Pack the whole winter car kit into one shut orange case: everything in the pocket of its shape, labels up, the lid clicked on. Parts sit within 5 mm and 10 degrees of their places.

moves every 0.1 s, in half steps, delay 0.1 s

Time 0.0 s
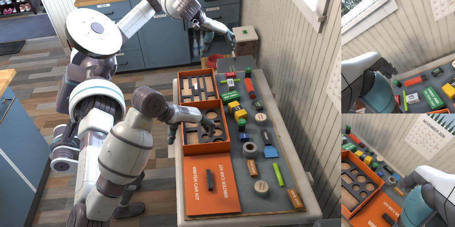C544 R494693419500600500597500523119t521486652i530630654m506630655e407713353 L534683537501600500403500477119t522514652i530370654m506370654e466654636

hold
R500496500 L500496500e504508502
R498486499e512498503 L498486499e513518495
R498474499e518494503 L498472499e518520493
R500462500e516480503 L500462500e517512490
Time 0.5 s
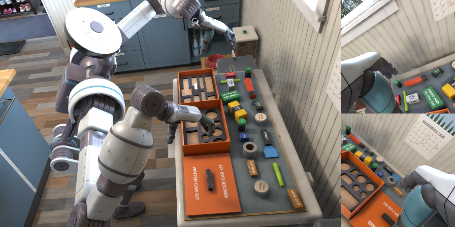C544 R494690418500600500597500523119t521486652i530630654m506630655e409713353 L534680537501600499403501477119t521514652i530370654m506370654e469657635

R500452500e514466502 L499452502e514500488
R497444501e519460502 L497446501e513494486
R500440500e519458502 L498440499501500498500e512488483
R500448500e513460501 L501448498e508482486
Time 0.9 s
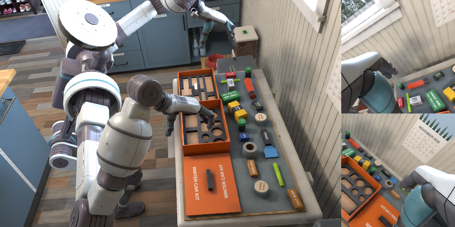C544 R494679418500600500597500523119t521486652i530630654m506630655e413704353 L533668537501600499403501477119t522514652i530370654m506370654e471656633

R500452500501500498500e508460501 L502454501e505480489
R500458500e506464501 L500460500e504480491
R500466500e506468502 L500464500e504482491
R500464500e506466502 L500464500e504482491
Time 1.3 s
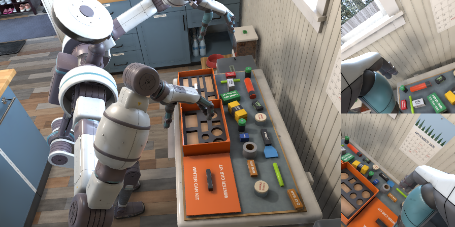C544 R494670418501600501597499523119t521486652i530630654m506630655e415697354 L533659537501600500403501477119t522514652i530370654m506370654e472652631

R500456500e506460501 L500458500e505478489
R500462500e506464501 L500462500e503478493
R500468500e506470502 L500468500e501482492
R500464500e506468502 L500464500e502482490
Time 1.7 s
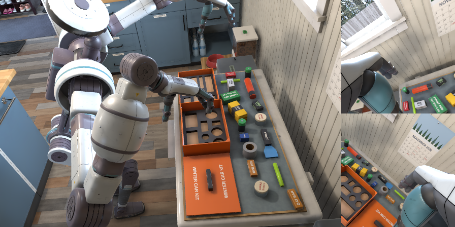C544 R494662418501600501597499523119t521486652i530630654m506630655e416689354 L533651537502600500403501477119t522514652i530370654m506370654e473648629

R500460500e506462502 L500460500e503480488
R500460500e506462502 L500462500e504484486
R500462500e507464503 L502464501e504488485
R501466498e507470503 L502470501e504494485
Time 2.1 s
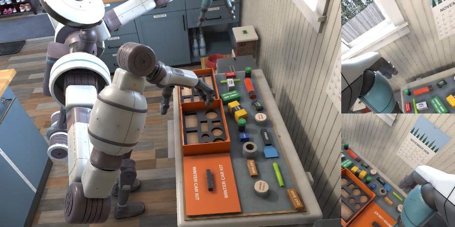C544 R494653419501600501597499523119t521486652i530630654m506630655e417682354 L534642537502600500403502477119t522514652i530370654m506370654e473644626

R503478499497500501500e505480504 L502482501499500502500e504504485
R502492501e507492505 L503494499e506514485
L502502501e505512489
Le504512495
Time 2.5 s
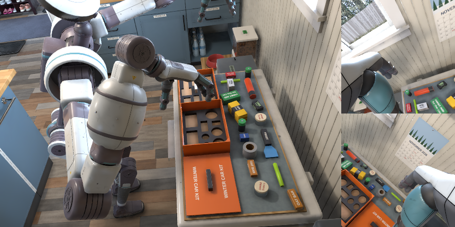C544 R494651419500600500597500523119t521486652i530630654m506630655e418680355 L534641537500600499403500477119t522514652i530370654m506370654e474647624

hold
hold
hold
R500500500 B498498494
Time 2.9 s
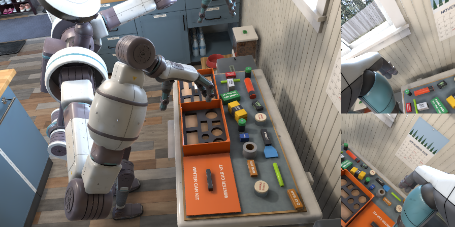C544 R494650418501600500597500523119t521486652i530630654m506630655e418679355 L534640537501600499403501477119t522514652i530370654m506370654e475647623

B495495480
L500498496 B491491464
B488488450
B485485439
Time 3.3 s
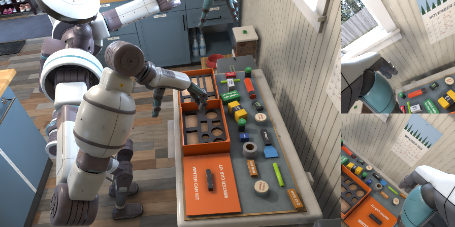C544 R482650403500600499599500514119t521486652i530630654m506630655e401679346 L533641517500600499401500486119t521514652i530370654m506370654e482647609

B482484431
B481483428
B482484430
B484485436
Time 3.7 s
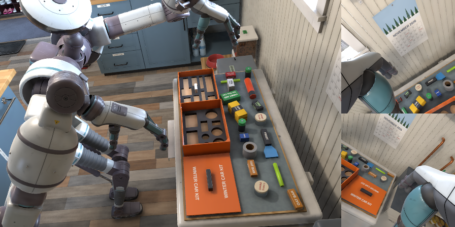C544 R450651372501600500600499493119t521486652i530630654m506630655e359680333 L523640473501600499400501507119t522514652i530370654m506370654e492647573

B487487446
B490490459
B494494474
hold
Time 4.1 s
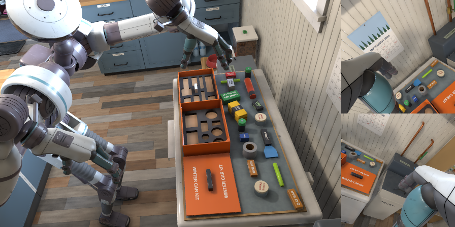C544 R426651356501600500598499480119t521486652i530630654m506630655e331680330 L512640446501600500402501520119t522514652i530370654m506370654e494646551

hold
hold
hold
hold
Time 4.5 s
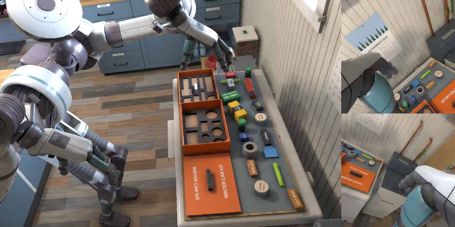C544 R427650357500600499598500480119t521486652i530630654m506630655e332680330 L513641448500600499402501520119t522514652i530370654m506370654e495647551

hold
hold
hold
hold
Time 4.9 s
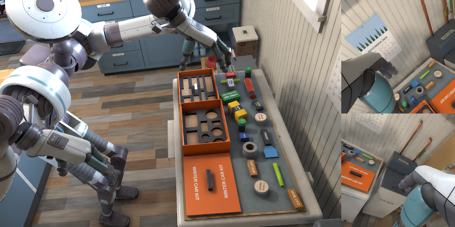C544 R427650356500600499598500480119t521486652i530630654m506630655e331680330 L512640447501600499402501520119t522514652i530370654m506370654e494647551

hold
hold
Li499500500m500502500
Li497500500m500524498
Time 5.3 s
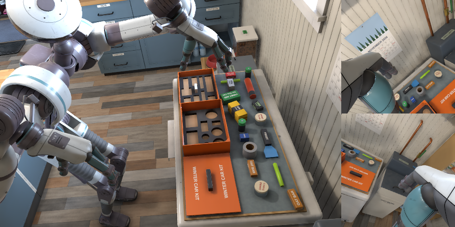C544 R427650356500600499598500480119t521486652i530630654m506630655e331680330 L512640447501600499402501520119t522514652i530370654m506370654e494647551

Li494500500m500553482
Li493500499m502567454
Lm503550448
Lm502523462
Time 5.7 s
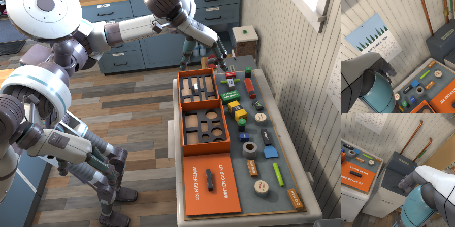C544 R427650356500600499598500480119t521486652i530630654m506630655e331680330 L512640447501600499402501520087t522514652i523373654m507439614e494647551

Lm501506484
Lm500502492
Li499501500m500501494
L509508489498498499500t500497501i499504500e499492506
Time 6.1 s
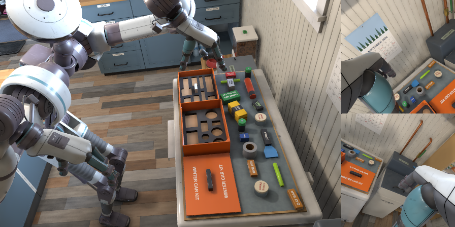C544 R427650356500600499598500480119t521486652i530630654m506630655e331680330 L512640447501600499402501520083t522514652i522375654m508446595e494647551

L521522472494498499500t500493501i500507500m500500498e497474512
L534536456489496500500t500490501i500507499e496464515
L545546445487494499500t500489501i500507499e495466511
L553554438486492498500t500490500i500507499e499496491
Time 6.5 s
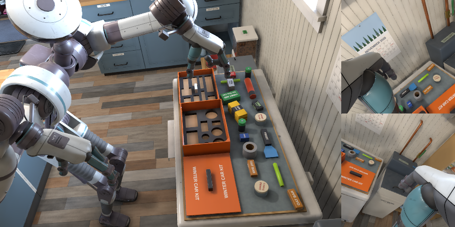C544 R427650356500600499598500480119t521486652i530630654m506630655e331680330 L519647439501600494401502517067t522504653i522386655m508446593e494640553

L557556433482492497500t500489500i500508500e504530476
L556562430481494498500t500489500i500510500e505546467
L556562430482494497500t500489500i500505500
L555560432482492497500t500491500i500505500
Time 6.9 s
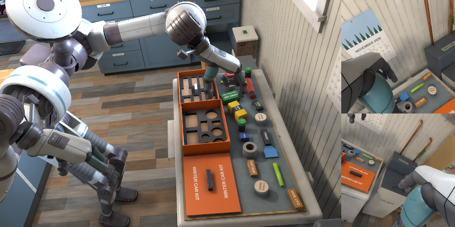C544 R427650356500600499598500480119t521486652i530630654m506630655e331679330 L531659424503598482401505512050t522491653i522396655m508446593e494647546

L553562431482492497500t500497500i500504500
L551566432485492496500t500497500i500503500
L548574438485492496500t500498500i500504500m500500499e498546464
L546580443485494496500t500490499i501510499m500500497
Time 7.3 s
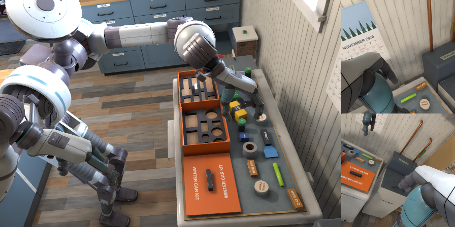C544 R427650356500600499598500480119t521486652i530630654m506630655e331679330 L542673410506596472400507505043t522486653i522400655m508446593e494657537

L544582447486494496500t500499500i499500500m501500500
L538588451487494494500i500497500m500500501
L533594458489494495500e492556473
L526600463491496496500i500498500e491554481
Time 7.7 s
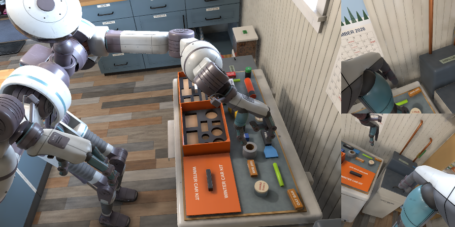C544 R427650356500600499598500480119t521486652i530630654m506630655e331679330 L551691400509593465400510501041t522484653i522400655m508446593e493668530

L524600469491496496500e490556483
L519604476e489560485
L515606480494498498500e488560488
L510598487e488554493
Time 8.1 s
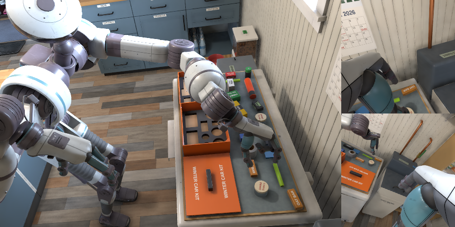C544 R427650356500600499598500480119t521486652i530630654m506630655e331680330 L555712394511591461401511499041t522484653i521400655m508446593e491680526

L506588492496498498500e489546495
L502574494
L502556496
L500536500
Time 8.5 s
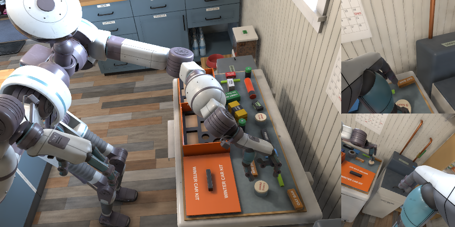C544 R427650356500600499598500480119t521486652i530630654m506630655e331680330 L556728393511591459401512498041t522484653i521400655m508446593e489688525

L500516500
hold
hold
L499504502
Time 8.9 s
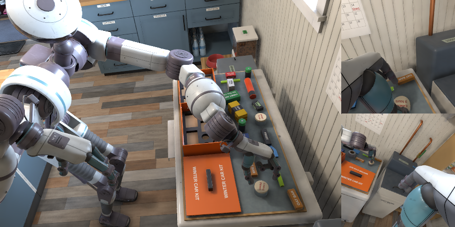C544 R427650356500600499598500480119t521486652i530630654m506630655e331680330 L556730392512591459401512498041t522484653i521400655m508446593e488689525

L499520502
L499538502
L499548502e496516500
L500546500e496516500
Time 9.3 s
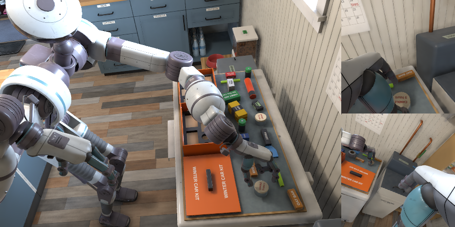C544 R427650356500600499598500480119t521486652i530630654m506630655e331680330 L556736393512591459401512498041t522484653i521400655m508446593e487692525

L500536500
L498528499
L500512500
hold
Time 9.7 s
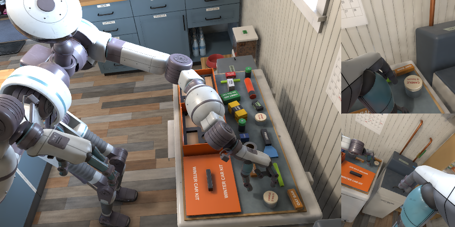C544 R427650356500600499598500480119t521486652i530630654m506630655e331680330 L556742393512591459401512498041t522484653i521400655m508446593e486695525

hold
hold
L504474495
L508450486
L514442467
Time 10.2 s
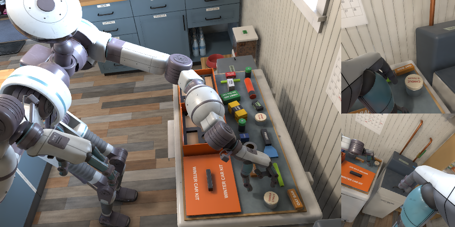C544 R427650356500600499598500480119t521486652i530630654m506630655e331680330 L556739392512591459401512498041t522484653i521400655m508446593e487693524

L520458452e496460444
L520472448e495450439
L519482456e494452447
L513490475e496472468
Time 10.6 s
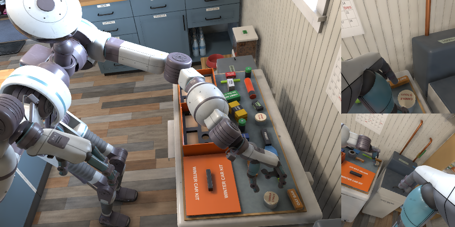C544 R427650356500600499598500480119t521486652i530630654m506630655e331679330 L560731383511591459401512498041t522484653i521400655m508446593e486684512

hold
L499500502500500500500
hold
L500504500
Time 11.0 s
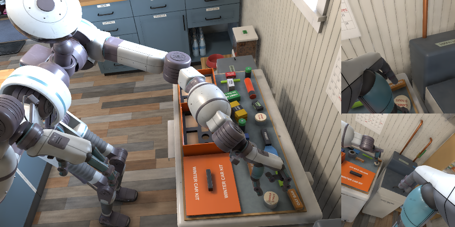C544 R427650356500600499598500480119t521486652i530630654m506630655e331680330 L562730381511591459401512498041t522484653i521400655m508446593e486682511

L501520498
L500538500
L500548500
L502546501
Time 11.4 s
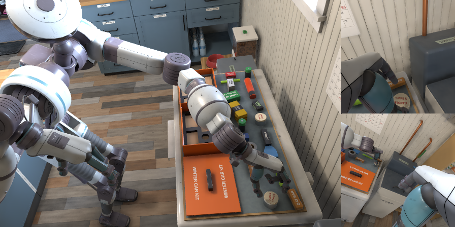C544 R427650356500600499598500480119t521486652i530630654m506630655e331680330 L561735381511591460401511498041t522484653i521400655m508446593e485686510

L502538501
L501526503e497508501
L500512500
hold
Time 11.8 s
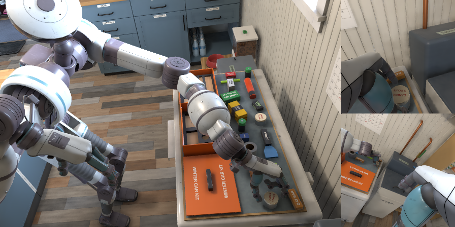C544 R427650356500600499598500480119t521486652i530630654m506630655e331680330 L562742381511591459401512498041t522484653i521400655m508446593e484689509

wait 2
Lt500496500i500504500
Lt500495500i500505500
Li500505500
Lt499496500i500505500
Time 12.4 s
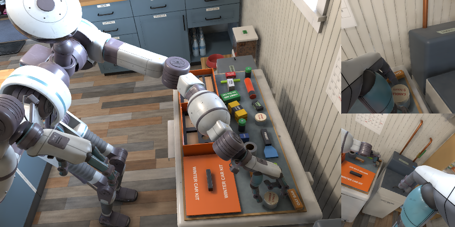C544 R427650356500600499598500480119t521486652i530630654m506630655e331680330 L562742381512591459401512498036t522481653i521403655m508446593e484689509

Lt499496500i500505500
Lt500496500i501505500
Lt500496500i500505500
Lt500496500i500505500
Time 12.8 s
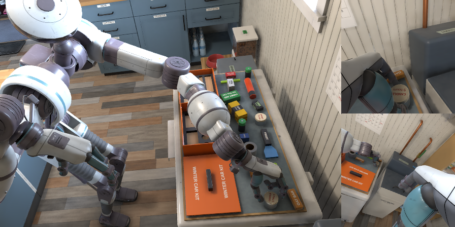C544 R427650356500600499598500480119t521486652i530630654m506630655e331680330 L562742381512591459401512498029t521477654i522409655m508446593e484689509

Lt500498500i500502500
Lt501493499i501506499m500500497
Lt501489498i501510498m500501496
Lt501489498i501511498
L500492500t501487498i502513498m500500496
L498480499m500500496
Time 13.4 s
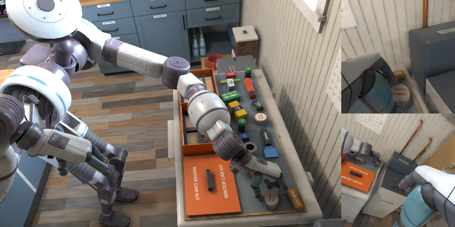C544 R427650356500600499598500480119t521486652i530630654m506630655e331680330 L562742381511591460401512498027t521475653i522410655m508447589e484689509

L495464507m500500496
L491450516498496499500m500500496
L485442535498490499500e519476541
L472444551498484499500i501512498m501500496e522478555
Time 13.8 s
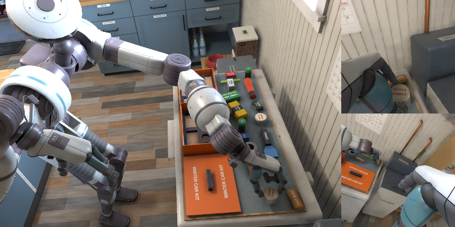C544 R427650356500600500598500480119t521486652i530630654m506630655e331680330 L560732384513590459401512494027t521475653i522410655m508446584e486685515

L464452569498478499500e521488568
L457460580497476501500m500499497e520498571
L455464585497474501500e515500572
L452472588497472501500e510502567
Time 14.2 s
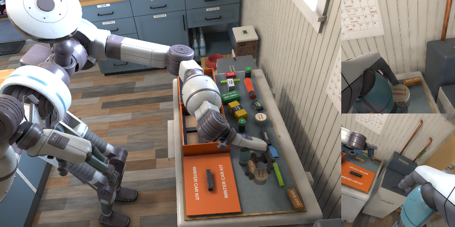C544 R427651356500600500598500480119t521486652i530630654m506630655e331680330 L551723400521589459403512477027t521475653i522410655m509445580e490684530

L451476590498472499500m500499498e508502562
L451482590498472499500e505506559
L451484590498472499500e503508554
L451484590497472501500e500508550
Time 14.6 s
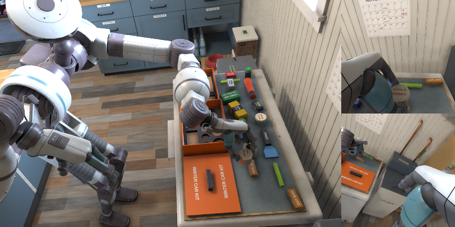C544 R427650356500600500598499480119t521486652i530630654m506630655e331680330 L541719419530587461410513458028t521475653i522410655m509444578e492685543

L451488590497472501500e499510548
L451492590498470499500e497512542
L451500590500470500500e496518540
L451506590500470500500e492522538
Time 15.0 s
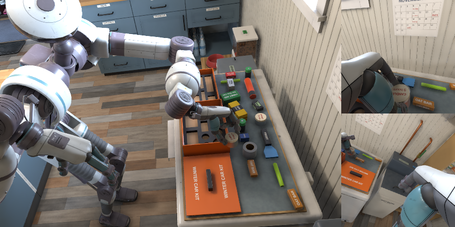C544 R427650356500600500598499480119t521486652i530630654m506630655e331680330 L531716439539586466421512440028t521475653i522410655m509444578e491688554

L455520579500474500500e490528535
L464532563501480498500e492520529
L476548542501486498500e496510520
L490558519502492501500e496512509
